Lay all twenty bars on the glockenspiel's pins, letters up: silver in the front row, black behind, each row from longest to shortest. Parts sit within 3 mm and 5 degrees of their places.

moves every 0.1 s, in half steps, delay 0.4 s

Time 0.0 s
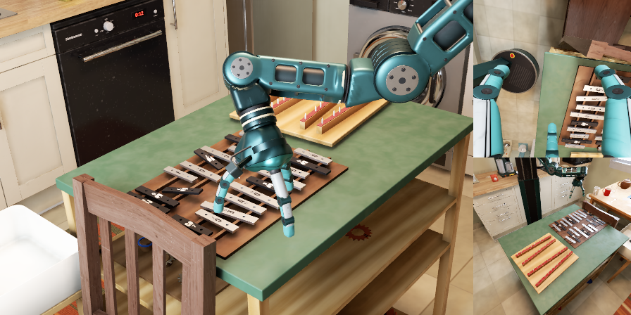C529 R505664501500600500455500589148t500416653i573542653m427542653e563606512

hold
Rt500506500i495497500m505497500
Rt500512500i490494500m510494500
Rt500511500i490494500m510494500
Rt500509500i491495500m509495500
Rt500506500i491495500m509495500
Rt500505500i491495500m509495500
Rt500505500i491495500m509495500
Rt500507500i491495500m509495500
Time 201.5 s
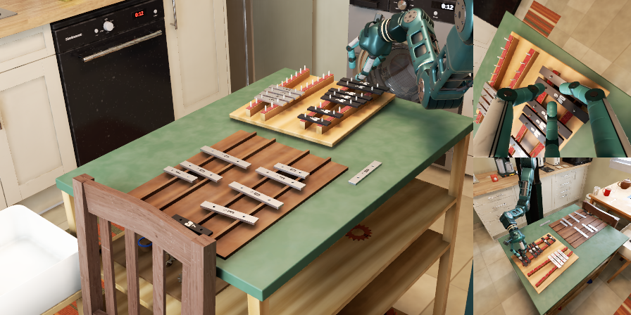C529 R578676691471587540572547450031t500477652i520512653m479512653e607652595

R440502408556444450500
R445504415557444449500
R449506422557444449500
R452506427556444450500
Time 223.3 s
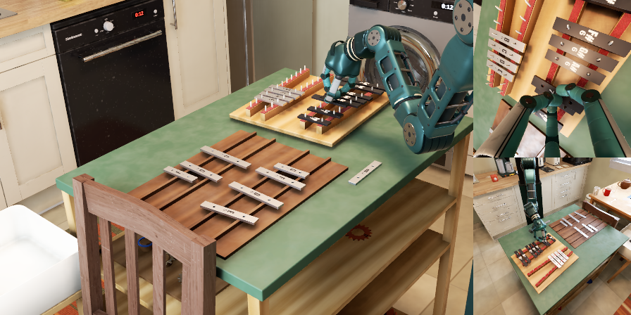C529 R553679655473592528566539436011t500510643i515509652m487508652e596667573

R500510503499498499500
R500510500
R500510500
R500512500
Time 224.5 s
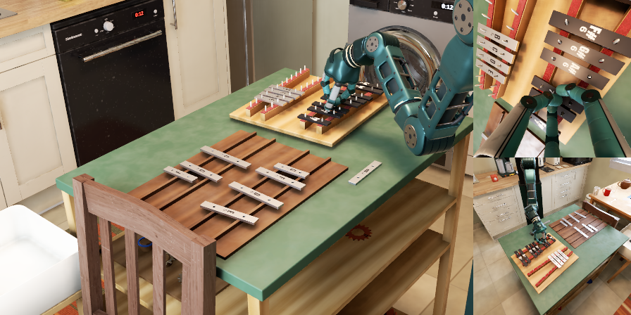C529 R553684655474593527568538437011t500510643i515509652m487508652e596667572

Rt500473509i504502500m494503500
Rt500474507i506503500m493504500
Rt500481504i507504501m492505501
Rt500492501i504502501m495503501
Rm496503502
R499498499500498500500
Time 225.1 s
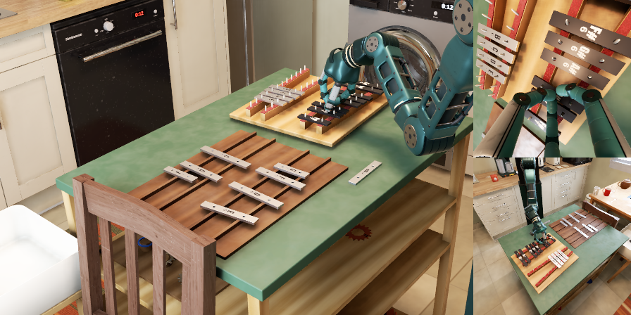C529 R553684655474593528568538437010t500493650i515509651m486508651e596667572

R493488496504494501500m496503502
R483474492510490501500
R466466475515480498500m499501500
R450466457521468492500m501499500
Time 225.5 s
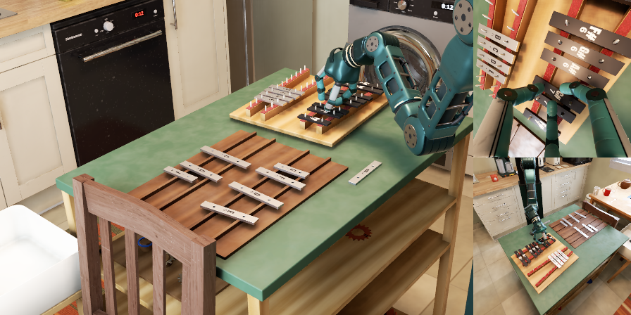C529 R553684656474593528568538437029t500476653i521512652m482511651e596667572

R435472444532452480500m502499499
R426480439542440471500
R431488446552436463500
R441494458556438459500
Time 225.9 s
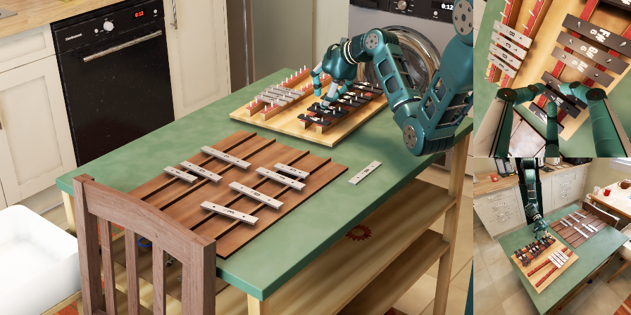C529 R550680654472591531571541443032t500477653i521512652m478513653e595667571

R453500468557442457500
R460502475559442456500
R463504478557442455500
R465504482559444456500
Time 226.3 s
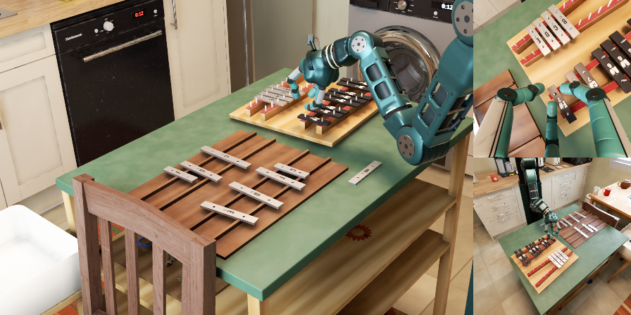C529 R534674641474584547594533492031t500477653i521512652m480512652e591669565

R464502483559444456500
R464496483561444456500
R460488485560442457500
R457484482560442457500
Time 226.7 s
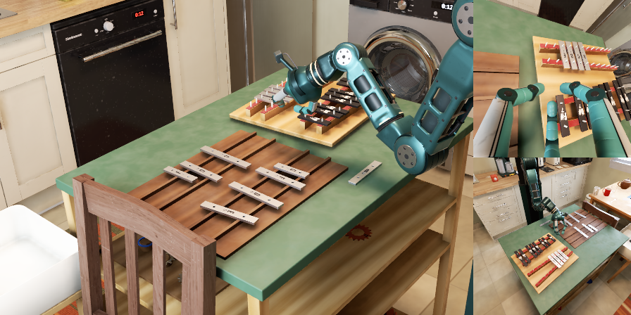C529 R525674636474567570591493541030t500477653i521512652m480512652e589671559

R452480481562442459500
R451480477562442459500
R449478473560442460500
R450480469560440460500
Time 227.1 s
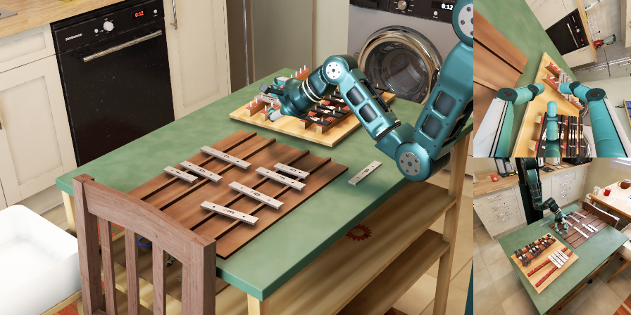C529 R516673633459543581558444559030t500477653i521512652m480512652e589672555

R450482466562440459500
R450484466562442459500
R450484463560442457500
R454486461561442456500
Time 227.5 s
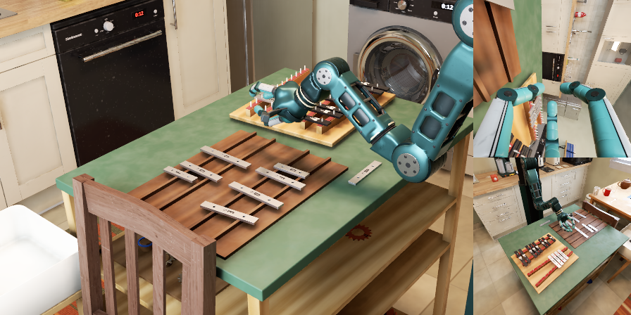C529 R505668627435523572512409540030t500477653i521512652m480512652e587672554

R458492462561444456500
R463502464560444454500
R468514463558444450500
R476524464555446448500
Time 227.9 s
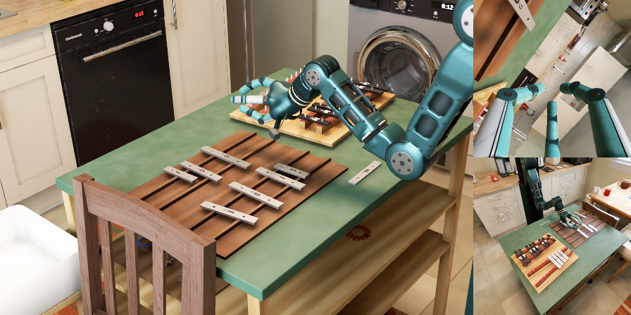C529 R494664619414519547474404492030t500477653i521512652m480512652e583670555

R480530466554446446500
R481532470554444446500
R480526474555444448500
R477520474557444449500
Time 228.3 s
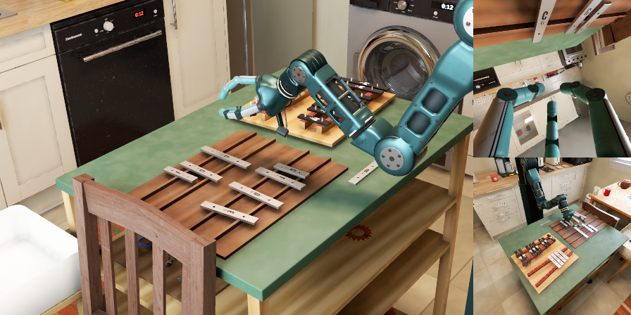C529 R485665610409535520460432438030t500477653i521512652m480512652e577668556

R472512475556444450500
R465506473557444452500
R455504470556442453500
R446506465554440455500
